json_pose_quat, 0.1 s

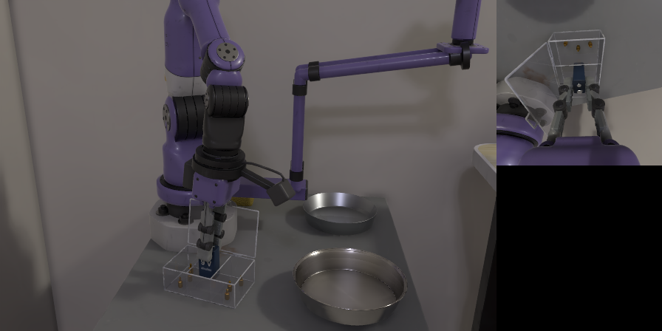R 161 60 67, -4 -13 -99, 96 -28 -1, 16. Camera 773 186 414, -93 -11 -35, -12 99 0
{"arm": {"position": [0.161, 0.060, 0.067], "rotation": [0.039, 0.798, 0.599, -0.057], "gripper": 0.016}}

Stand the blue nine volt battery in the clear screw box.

{"arm": {"position": [0.162, 0.060, 0.055], "rotation": [0.038, 0.797, 0.600, -0.055], "gripper": 0.000}}
